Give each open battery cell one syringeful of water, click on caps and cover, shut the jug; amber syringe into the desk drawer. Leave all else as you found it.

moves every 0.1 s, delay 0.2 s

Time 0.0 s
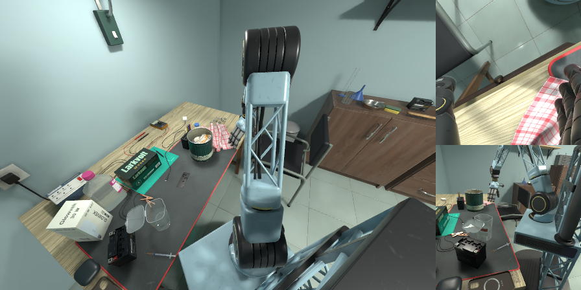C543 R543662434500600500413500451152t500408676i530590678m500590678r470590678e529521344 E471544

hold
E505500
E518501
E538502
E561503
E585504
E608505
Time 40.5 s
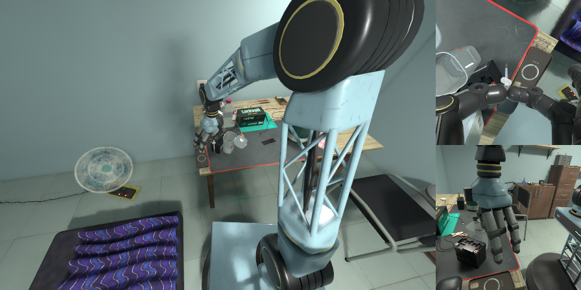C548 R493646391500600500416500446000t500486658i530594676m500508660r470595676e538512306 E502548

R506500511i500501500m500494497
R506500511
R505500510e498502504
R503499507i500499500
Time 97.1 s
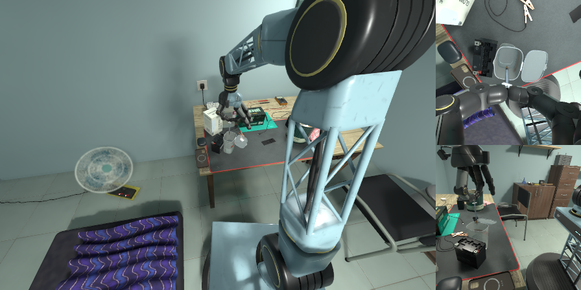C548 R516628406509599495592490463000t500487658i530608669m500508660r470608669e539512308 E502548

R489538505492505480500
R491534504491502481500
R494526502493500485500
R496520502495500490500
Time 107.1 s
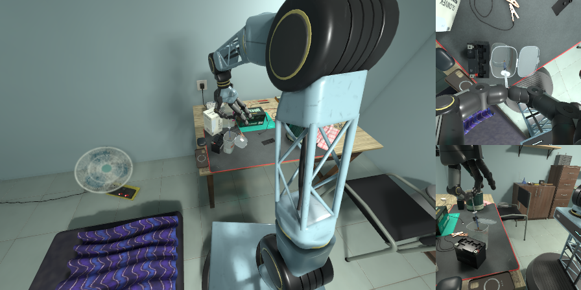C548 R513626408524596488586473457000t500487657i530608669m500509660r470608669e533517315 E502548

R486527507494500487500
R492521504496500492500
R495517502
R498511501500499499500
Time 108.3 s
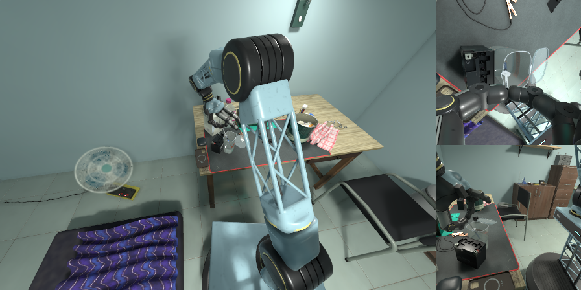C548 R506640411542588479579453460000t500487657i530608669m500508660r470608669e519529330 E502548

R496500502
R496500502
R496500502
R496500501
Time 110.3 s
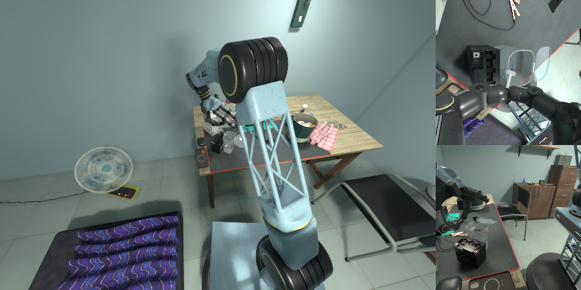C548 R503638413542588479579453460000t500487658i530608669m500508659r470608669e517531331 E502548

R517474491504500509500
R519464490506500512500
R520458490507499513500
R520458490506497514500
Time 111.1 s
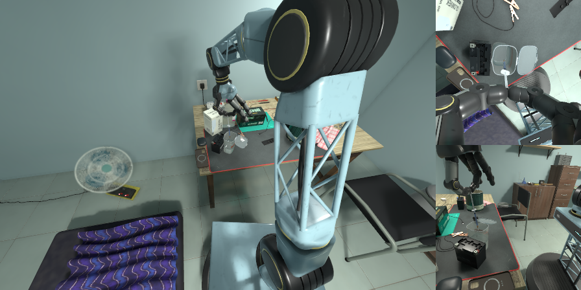C548 R515613407514599494593484466000t500487657i530608669m500509660r470608669e538511305 E502548

R479491503501479505500
R469499505500479502500
R470507505500483500500
R479513503500488500500
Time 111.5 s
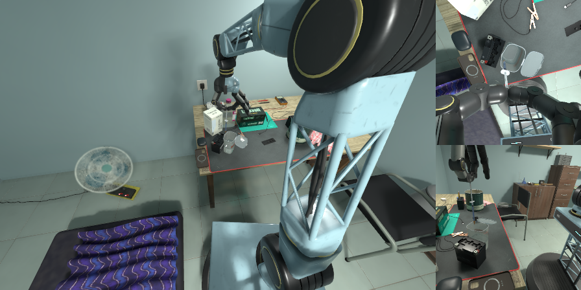C548 R508608408506600500600494494000t500487657i530608669m500509660r470608669e540510302 E502548

R491520501500494500500
R497525501
R500524500
R501519500
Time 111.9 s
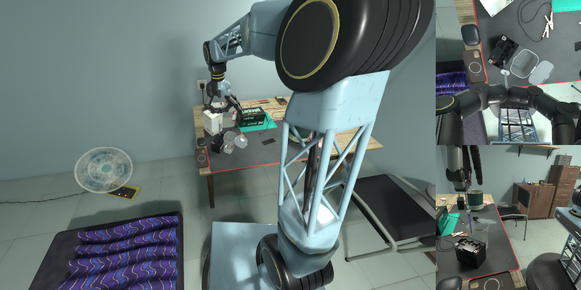C548 R503615408507600500600493505000t500487657i530608669m500509660r470608669e538511305 E502548

R501511500
hold
R500500499
hold
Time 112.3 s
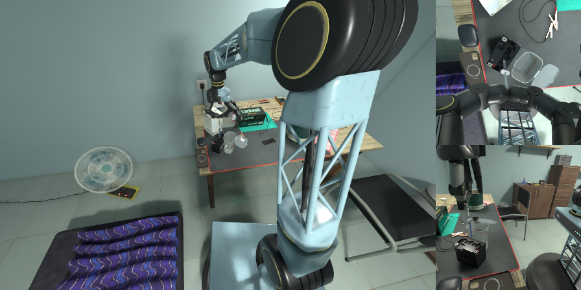C548 R503620409507600500600493505000t500487657i530608669m500509660r470608669e537512307 E502548

hold
hold
R500502500
R500504500
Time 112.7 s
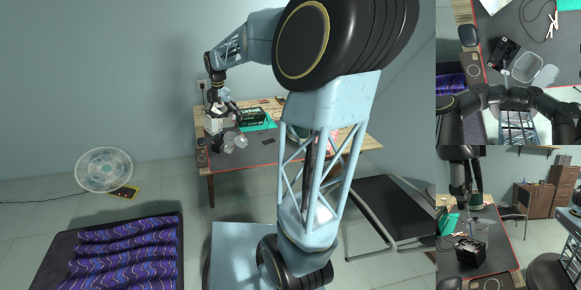C548 R503620408506600500600494505000t500487657i530608669m500509660r470608669e537512306 E502548

R500506500
R500506500
R500505500
R500505500
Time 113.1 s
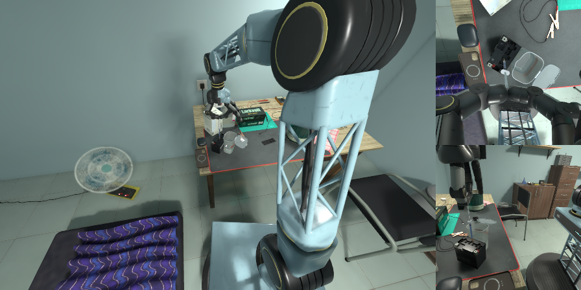C548 R503622408507600500600493505000t500487657i530608669m500509660r470608669e537512307 E502548

hold
hold
hold
R500502499
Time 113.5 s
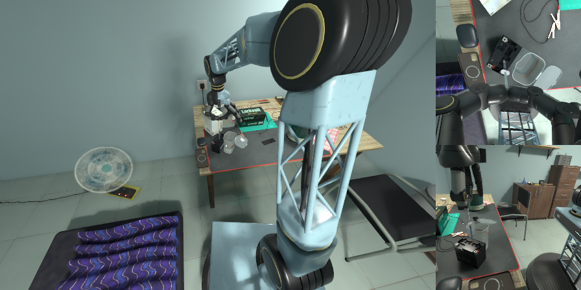C548 R503624408506600500600494505000t500487657i530608669m500509660r470608669e537512307 E502548

R500505500
R500507500
R500508500
R500508500
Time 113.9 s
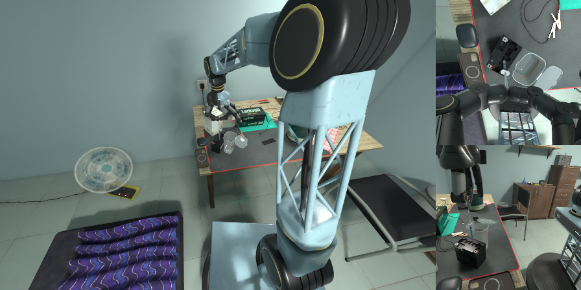C548 R503625408507600500600494505000t500487657i530608669m500509660r470608669e537513308 E502548

R500508500
R500507500
R500507500
R500507500
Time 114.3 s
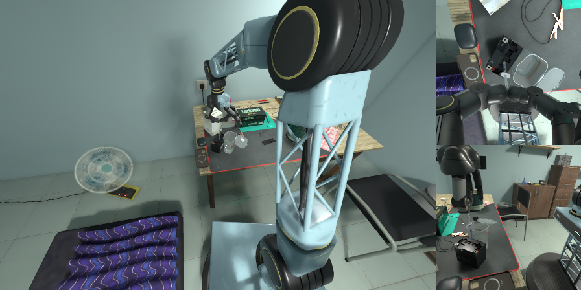C548 R502628408506600500600494505000t500487657i530608669m500509660r470608669e536513309 E502548

R500507500
R500507500
R501507500
R501507500
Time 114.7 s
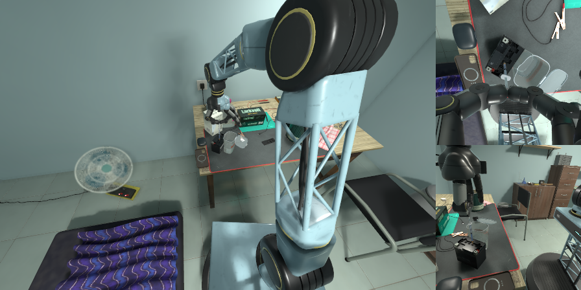C548 R502631408506600500600494505000t500487657i530608669m500509660r470608669e536514310 E502548

R500507499
R500507499
R500507500
R500507501
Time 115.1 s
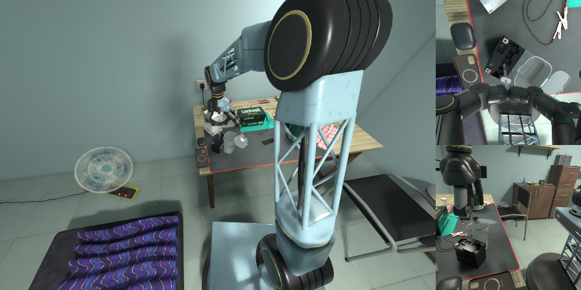C548 R502634408507600500600493505000t500487657i530608669m500509660r470608669e536514311 E502548

R500507500
R500507500
R500507500
R500505500
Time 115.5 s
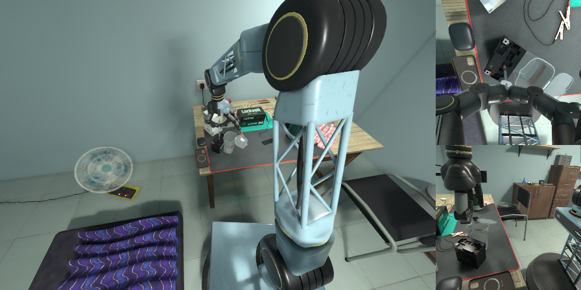C548 R503637408506600500600494505000t500487657i530608669m500509660r470608669e535515312 E502548

hold
hold
hold
R500491500
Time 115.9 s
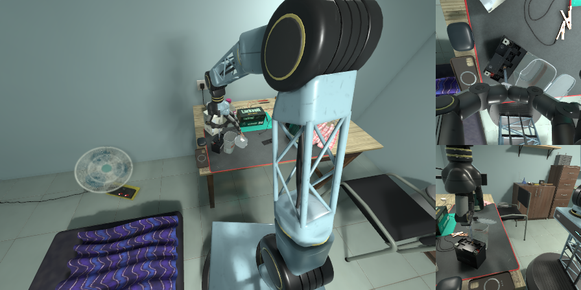C548 R502638408506600500600494505000t500487657i530608669m500509660r470608669e535515313 E502548

R500481500
R500472500
R502469500
R508469498500504500500
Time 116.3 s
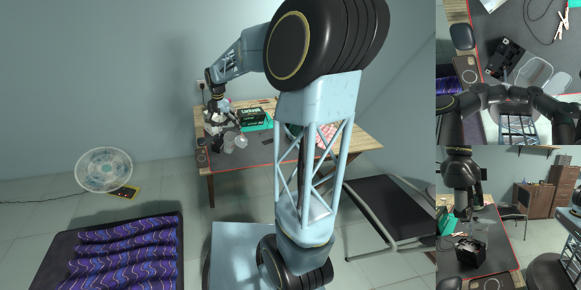C548 R502632408506600500600494505000t500487657i530608669m500509660r470608669e536514310 E502548

R517473497500510500500
R529484495500518500500
R536498494499524499500e511496493
R530515496498524496500
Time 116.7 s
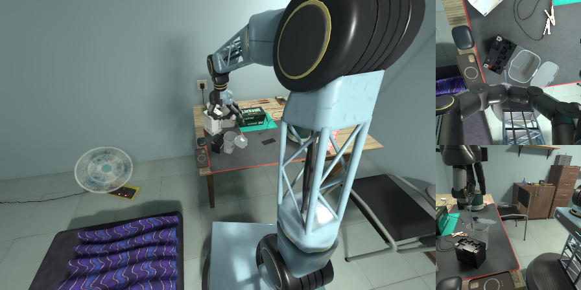C548 R509621407506600500599494492000t500487657i530608669m500509660r470608669e538511304 E502548

R516527500497522492500
R499539503495517488500
R491544505494513484500
R488542506492507481500
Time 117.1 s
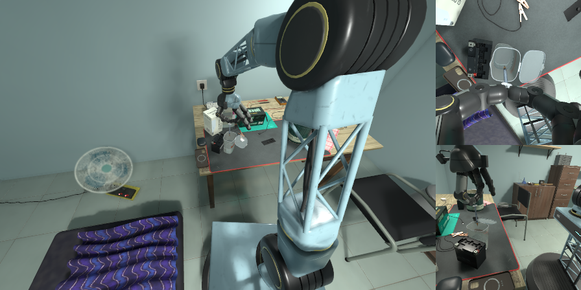C548 R517631406515599493591484462000t500487657i530608669m500509660r470608669e537514310 E502548

R488536505492503480500
R491528504493500484500
R494522503495500489500
R497516502
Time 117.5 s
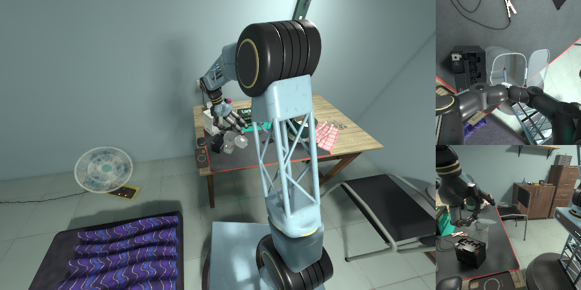C548 R513646408537591481581458459000t500487657i530608669m500509660r470608669e523526326 E502548

R497514501
R498508500500499500500
hold
R500500500
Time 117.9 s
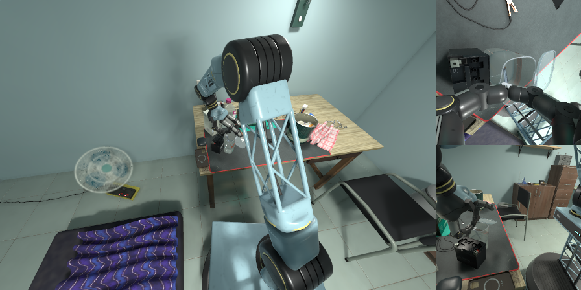C548 R512651409542588479579453460000t500487657i530608669m500509660r470608669e519530331 E502548

hold
hold
R499500500
R498500501
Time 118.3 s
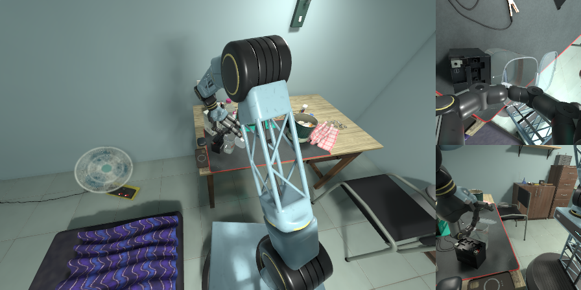C548 R512651409542588479579453461000t500487657i530608669m500509660r470608669e519530331 E502548

R497500502
R496500502
R496500502
R496500502
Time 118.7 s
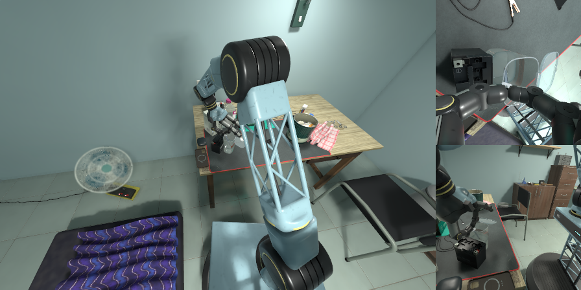C548 R511651409542588479579453461000t500487657i530608669m500509660r470608669e518531331 E502548

R501500500
hold
hold
hold
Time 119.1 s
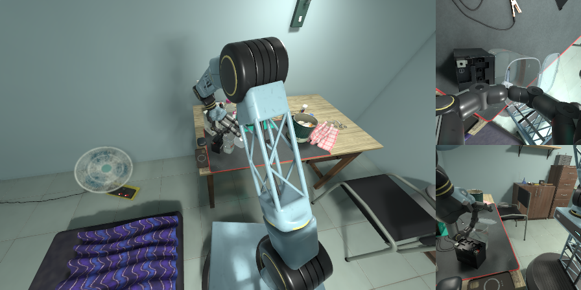C548 R511651409542588479579453461000t500487657i530608669m500508660r470608669e518531331 E502548

hold
hold
R499497500
R497495501
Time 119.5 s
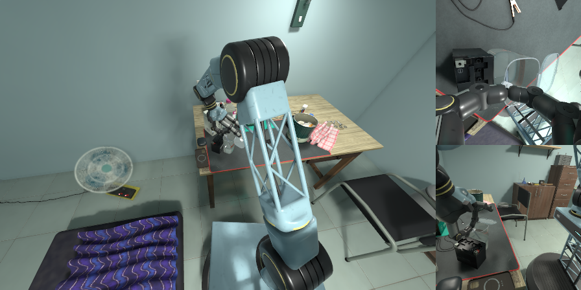C548 R511651409542588479579453461000t500487657i530608669m500508660r470608669e518531331 E502548

R497494502
R497495502
R496495502
R496494501
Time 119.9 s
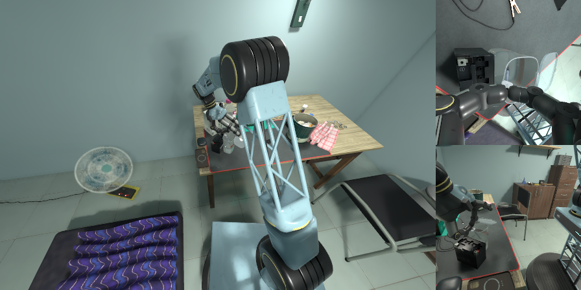C548 R510649410542588479579453461000t500487657i530608669m500508660r470608669e518531331 E502548

R496494502
R497494502e504500502
R496495502e505500502
R497495502e503500501
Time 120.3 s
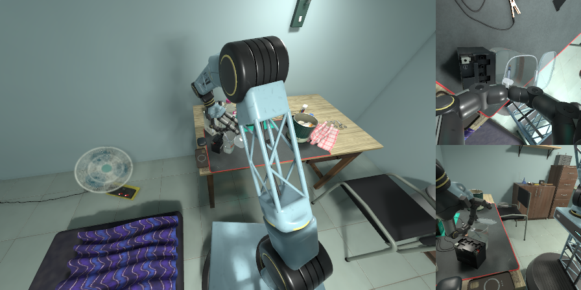C548 R508647411542588479579453461000t500487658i530608669m500508659r470608669e518531331 E502548

R496494501
R497494502
R497494502
R496495502
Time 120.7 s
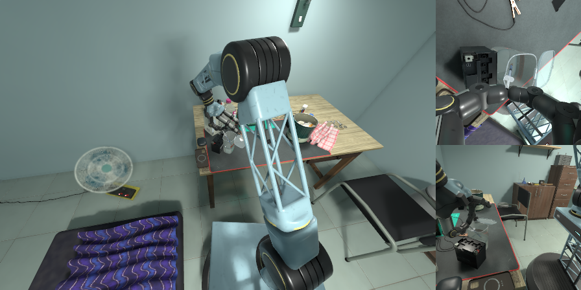C548 R507645411542588479579453461000t500487658i530608669m500508659r470608669e519531331 E502548

R496495502
R497495502
R497494502
R496494501501501500500
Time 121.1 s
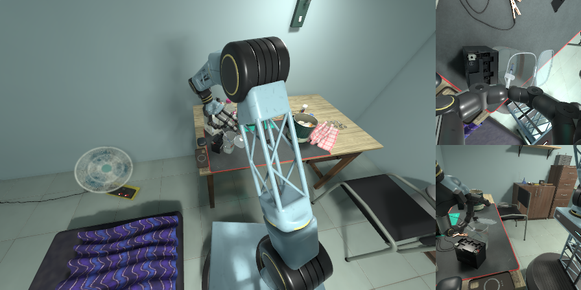C548 R505643412542588479579453461000t500487658i530608669m500508659r470608669e518531331 E502548

R496494501
R496495502
R497495502
R497495502
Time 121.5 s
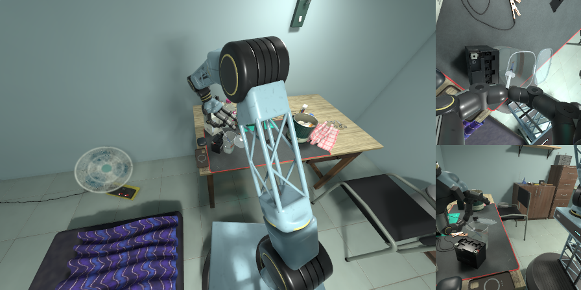C548 R504640413542588479579453459000t500487658i530608669m500508659r470608669e518531331 E502548

R498496501
R500498500
R505495497500500501500
R511489495501500503500
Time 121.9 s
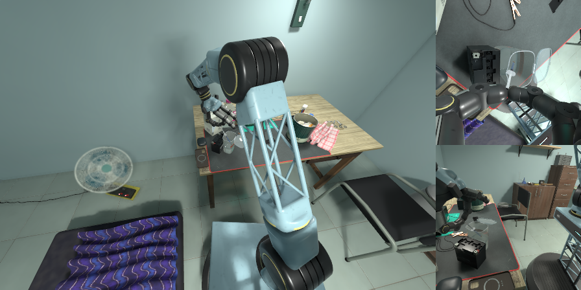C548 R503639413542588479579453460000t500487658i530608669m500508659r470608669e518531331 E502548

R515477492504500507500
R517466491506500511500
R518458490507499513500
R519456491506498514500
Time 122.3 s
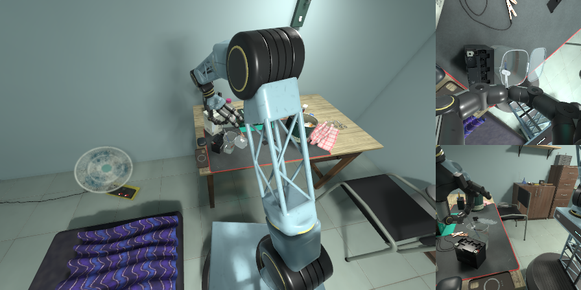C548 R508631410534593483582462458000t500487657i530608669m500509660r470608669e525523322 E502548

R519457491506493515500
R517460491506487515500
R508467492504482513500
R495475494503480510500
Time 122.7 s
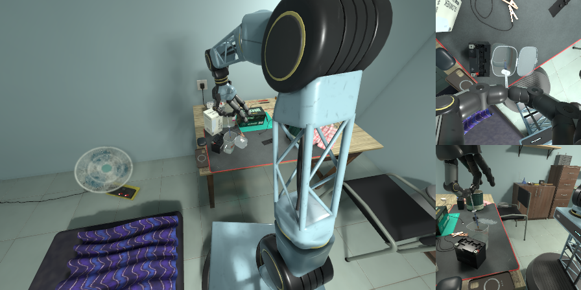C548 R515614407516599495592484464000t500487657i530608669m500509660r470608669e537511305 E502548

R477488496501478505500
R465497496500478502500
R464507498500481500500
R475513499500487500500
